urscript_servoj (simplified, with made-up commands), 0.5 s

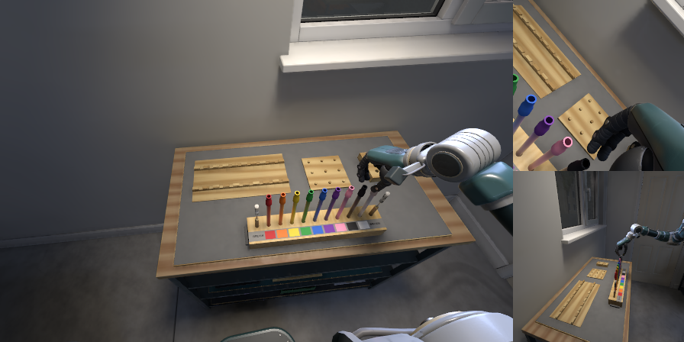R joints -26 63 30 125 64 -70 8, 406 -359 237, -3 -3 -100, 98 19 -4, 20, tips 15 29 124, 23 64 125, 7 64 126, -10 41 66, -22 40 59. Torso joints 822. Base. Head -10 52. Camera 125 -19 716, 61 -10 -79, -17 -98 0
servoj([-0.4485, 1.0990, 0.5184, 2.1839, 1.1196, -1.2275, 0.1477])
rq_move(201)
set_thumb([0.015, 0.029, 0.124])
set_index([0.023, 0.064, 0.125])
set_middle([0.007, 0.064, 0.126])
set_ring([-0.010, 0.041, 0.066])
set_little([-0.022, 0.040, 0.059])
set_torso([0.822])
set_base([0.000, 0.000, 0.0000])
set_head([-0.1759, 0.9077])

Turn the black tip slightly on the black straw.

servoj([-0.4520, 1.0733, 0.4488, 2.1772, 1.0375, -1.1818, 0.1780])
rq_move(200)
set_middle([0.007, 0.065, 0.126])
set_little([-0.021, 0.040, 0.059])
set_base([0.000, 0.000, 0.0001])
